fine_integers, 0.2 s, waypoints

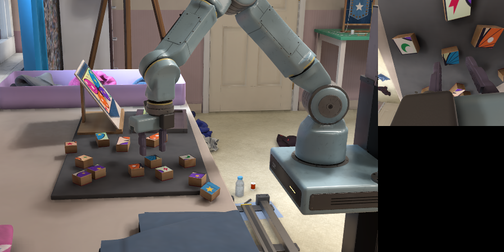R 548 159 60, 0 0 -100, 89 46 0, 44. Camera 625 1346 482, -12 -95 -30, -99 12 1
54842,15938,5981,-16335,-26816,-21,4410

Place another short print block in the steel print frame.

54811,15843,5932,-16352,-26813,-56,4410
